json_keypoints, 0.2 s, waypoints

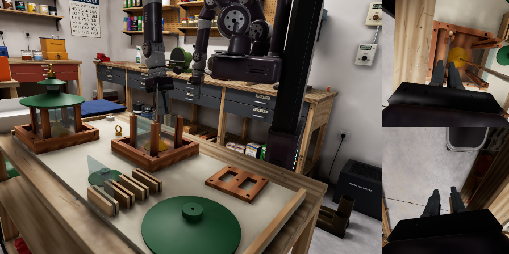R 362 -200 912, 0 0 -100, -22 98 0, 28. L 248 301 950, -29 7 -95, 24 97 0, 15. Base. Camera -225 1024 1175, 42 -85 -31, -88 -46 7
{"right": {"points": [361.3, -200.8, 1031.5, 367.0, -224.0, 911.5, 356.5, -176.8, 911.6]}, "left": {"points": [282.1, 292.1, 1064.5, 251.7, 318.0, 950.0, 243.4, 284.0, 949.8]}, "base": [0.0, 0.0, 0.000]}

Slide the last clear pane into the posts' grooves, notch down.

{"right": {"points": [361.7, -200.1, 1031.6, 366.9, -223.9, 911.7, 356.2, -176.8, 911.6]}, "left": {"points": [302.2, 318.0, 1112.4, 272.6, 346.3, 997.7, 262.6, 305.5, 997.9]}}
